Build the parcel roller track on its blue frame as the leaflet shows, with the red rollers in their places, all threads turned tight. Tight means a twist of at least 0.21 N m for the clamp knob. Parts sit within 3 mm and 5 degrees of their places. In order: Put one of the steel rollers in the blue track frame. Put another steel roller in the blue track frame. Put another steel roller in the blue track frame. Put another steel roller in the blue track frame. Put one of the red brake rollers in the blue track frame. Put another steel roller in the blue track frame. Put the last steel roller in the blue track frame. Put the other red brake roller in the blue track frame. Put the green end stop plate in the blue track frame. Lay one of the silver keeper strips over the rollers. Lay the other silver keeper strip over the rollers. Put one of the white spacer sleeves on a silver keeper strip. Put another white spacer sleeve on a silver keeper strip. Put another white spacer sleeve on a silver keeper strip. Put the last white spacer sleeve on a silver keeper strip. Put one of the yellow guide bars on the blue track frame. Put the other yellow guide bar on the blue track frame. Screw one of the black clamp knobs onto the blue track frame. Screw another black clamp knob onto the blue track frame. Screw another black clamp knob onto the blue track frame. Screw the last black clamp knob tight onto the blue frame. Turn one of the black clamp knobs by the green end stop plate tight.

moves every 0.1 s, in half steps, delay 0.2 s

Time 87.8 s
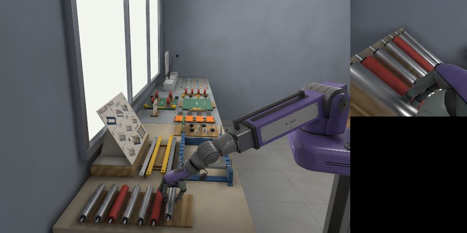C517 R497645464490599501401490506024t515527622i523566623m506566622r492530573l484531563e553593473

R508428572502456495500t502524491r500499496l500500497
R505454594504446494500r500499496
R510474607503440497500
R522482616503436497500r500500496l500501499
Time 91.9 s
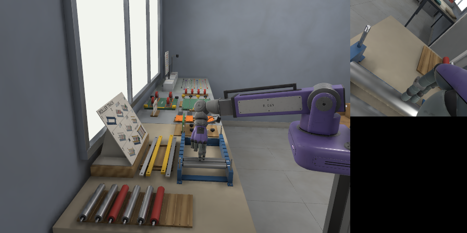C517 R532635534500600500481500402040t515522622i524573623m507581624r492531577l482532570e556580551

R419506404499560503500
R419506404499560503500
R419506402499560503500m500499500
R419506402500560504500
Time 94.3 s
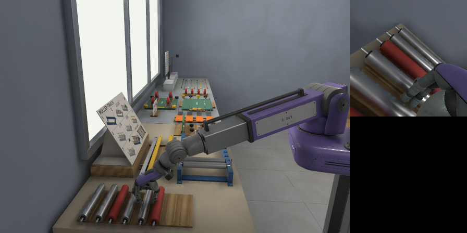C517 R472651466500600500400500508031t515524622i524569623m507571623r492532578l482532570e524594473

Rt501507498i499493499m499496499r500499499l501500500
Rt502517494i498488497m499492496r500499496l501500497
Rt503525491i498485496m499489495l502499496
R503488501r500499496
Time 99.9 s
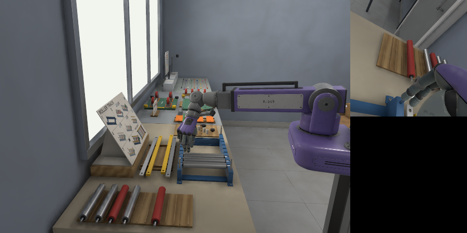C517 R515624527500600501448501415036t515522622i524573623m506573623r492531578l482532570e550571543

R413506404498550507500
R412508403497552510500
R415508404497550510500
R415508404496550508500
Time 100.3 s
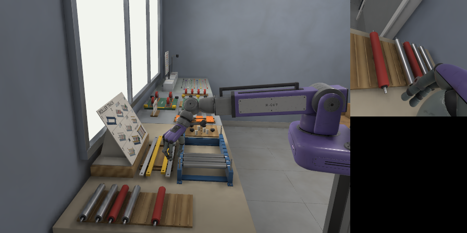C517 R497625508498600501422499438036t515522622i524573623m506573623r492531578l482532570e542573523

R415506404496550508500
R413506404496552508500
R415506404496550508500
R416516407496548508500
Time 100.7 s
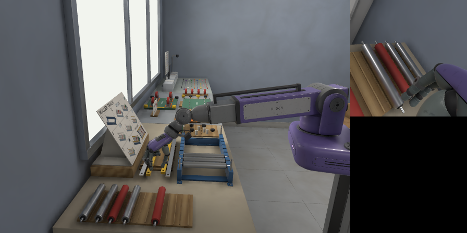C517 R479627489495600501405495469036t515522622i524573623m506573623r492531578l482532570e532575501

R429540420496540506500
R449560442498530505500
R473562467500518504500
R489548489
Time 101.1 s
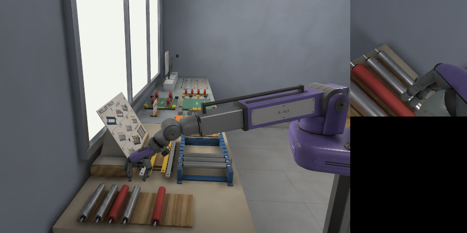C517 R463632471492600501400492501036t515522622i524573623m506573623r492531578l482532570e519580479

R500524500
R503506501
hold
hold
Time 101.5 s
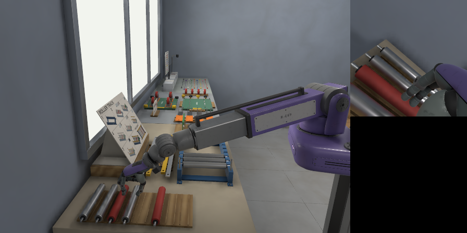C517 R459642466490599502401490508036t515522622i524573623m506573623r492531578l482532570e516589473

R501512504498500501500
R502526506
R502540506
R503546503t500502500i500496500m500498500
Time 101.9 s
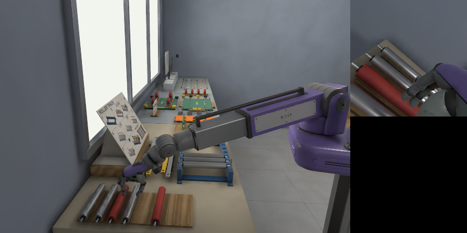C517 R459643466490599501401490508036t515522622i524573623m506573623r492531578l482532570e516590473

R503540501t500505500i500492500m500495500
R503526501t500509500i500492500m500492500
R501510502t500505500i500494500m500495500
Rt500499500i500497500m500495500
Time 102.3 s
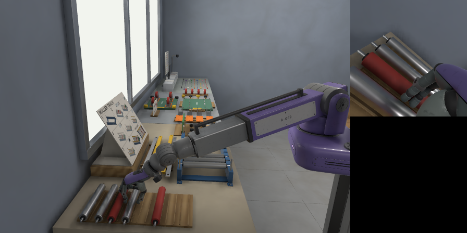C517 R459652467490599501401490508032t515523622i524569623m506571623r492531578l482532570e516598474

Rt501509497i499492499m500497499r500500499l501500500
Rt502519494i498488498m500493497r500499496l501499497
Rt503527490i498485496m499490495l502499496
R503488501500498500500r500499496
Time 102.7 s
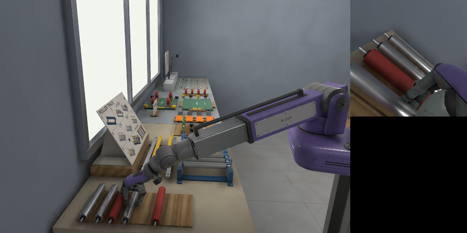C517 R459653467490599501401490508026t515525622i524566623m506566623r492531578l482532570e516599474

R503466501m499490496r500499496l502499496
R507432508500496500500r500499496l501499496
R515400518500492500500r500499496l501499496
R531394537502484499500m500490496r500499496l501499496
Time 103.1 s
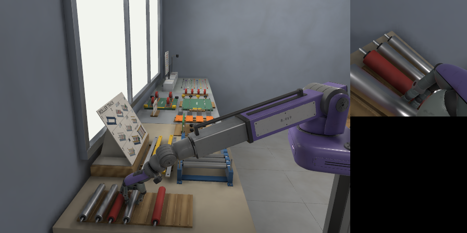C517 R459651467490599501401490508024t515526622i524565623m506566622r492530574l483531565e516597474

R551406562501474497500i498485496r500499496l501500497
R567434582503464497500r500499496
R576462595503456497500r500499496l500501499
R581480602503454497500
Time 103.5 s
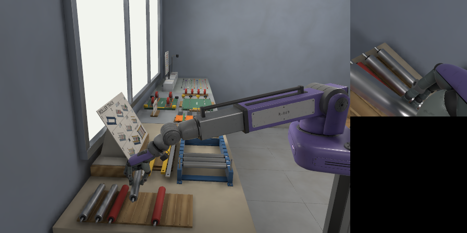C517 R465632474491600501400491497024t515526622i524565623m506566622r492529569l484530560e522580483

R582486604503454497500r500500497l500501499
R584488605502452495500
R583488603502452495500
R584488605502452495500r499500497l500500499
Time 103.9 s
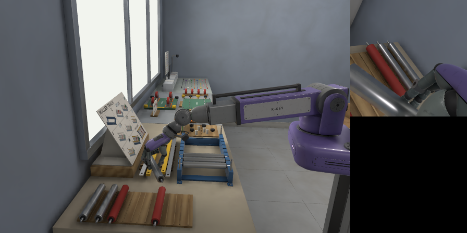C517 R481626493492600501406493466024t515526622i525565623m506566622r492528567l483530558e535575506

R584488605502452495500
R582488604502454495500
R582488604502454495500
R582488604502452495500
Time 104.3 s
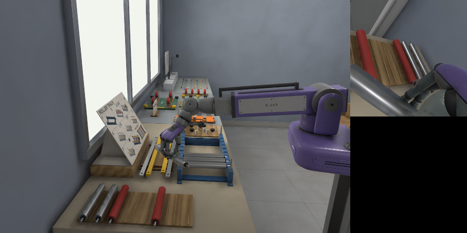C517 R497624514494600500422496437024t515526622i525565623m506566622r492528565l483531556e544572529

R584488605502452495500
R584488605502452493500
R584488605502452493500
R584494605502452493500
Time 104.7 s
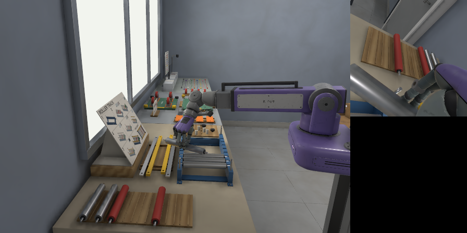C517 R514622534496600500447498416024t515526622i525565623m506566622r492528564l483531556e551570549

R583502603500454494500
R572530590500460494500
R553568568500470496500
R532584539502482495500
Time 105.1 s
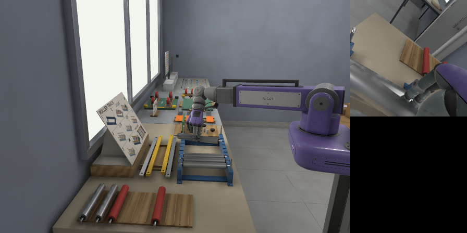C517 R531621554498600500476499403024t515526622i525565623m506566622r492528564l483531556e555569568

R515572518
R507544506501496497500
R503520501
hold
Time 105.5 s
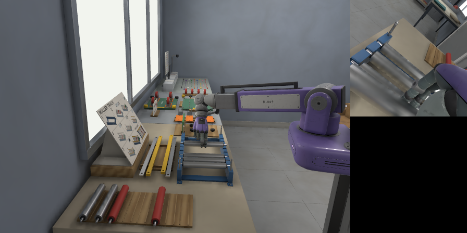C517 R538635564500600500491500400024t515526622i525565623m506566622r492528564l483531556e556581577

hold
hold
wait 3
Rt505526490r500501498
hold
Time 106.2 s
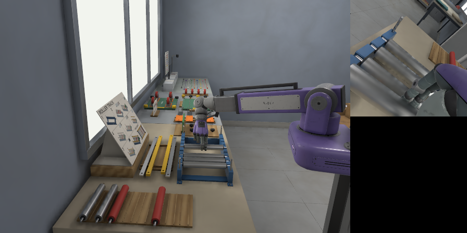C517 R538638564501600500492500400024t515526622i525565623m506566622r492528564l483531556e556583577

hold
R501514497500504500500
R501532497500506500500t503519494i497488498m500493498r500500499
R502536499t501507498i499496499m500497499r500500499
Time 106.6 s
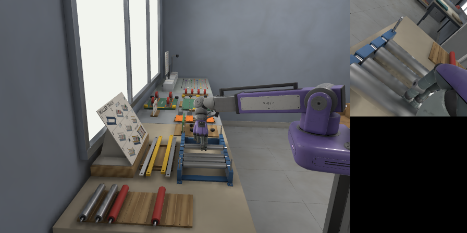C517 R538638564501600500492500400024t516526622i525565623m506566622r492529564l483531556e556583577

R502526499t500499500i501500500m500501500r499500500
R502514499i501500500r499500500
Ri500501500m500501500r500500499
Rt501500500i500502500m500502500r500500499
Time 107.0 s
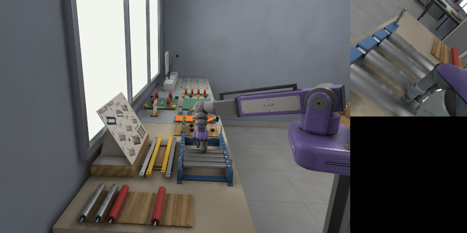C517 R538645564501600500489500401027t515524622i525565623m506566622r492528564l483531556e556589577

Rt500498499i500504499m500505500
Rt500496500i500509500m500509501r500500503l500499504
R500500500502500499500t500497500i499507500m500510501r500499505l500500509
Rt500499500m500511502r500502509l500500506
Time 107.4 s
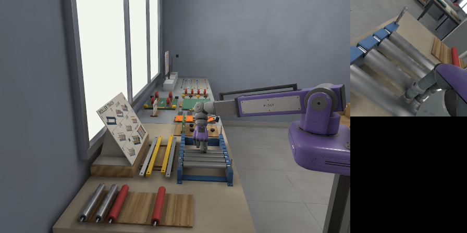C517 R538645564501600499489499401030t515523622i525569624m506566621r492528564l483531556e557589577

Rt500501500i499503499m500512502r500501506l500502509
R500490496i499500499m500512502
R500470496m500513502r499501503l500501505
R491442486501504502500i500499499m500512502r499501503l500501503
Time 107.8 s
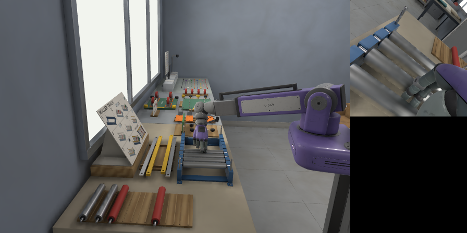C517 R538645564501600500489500401036t515521622i524574623m506569621r492529573l482531565e556589577

R477418472501512502500m500508501
R458424451501522502500i501500500m500498500r500501502l500501502
R437456429501532504500i500500501m500493500
R421486414500540506500m500492500
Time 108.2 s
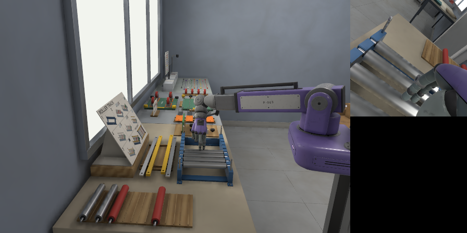C517 R535633560500600500484500401041t515521622i524573622m506582623r491530577l482532569e556580575

R415500410498542507500l501500501
R415506410498542507500
R416508407499542509500
R416508406497542510500
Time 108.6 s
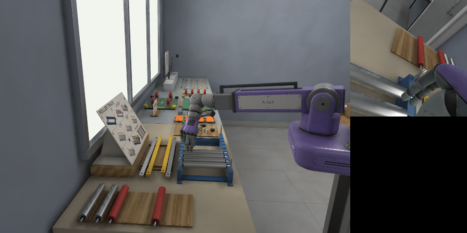C517 R519630544498600501458500409037t515521622i523573623m506574623r491531578l482532570e551576560

R416508406495544510500
R414510408495544510500
R417510409497542510500
R417508409496542508500
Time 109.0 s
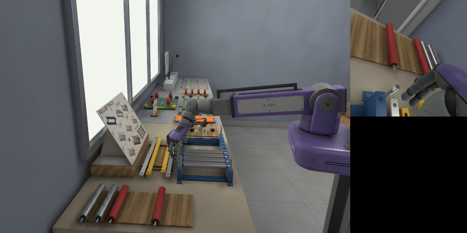C517 R502632525493600501434496425037t515521622i523573623m506574623r492531578l482532570e545578542

R416508407495542508500
R414508406495542510500
R414508408495542510500
R414508408495542508500
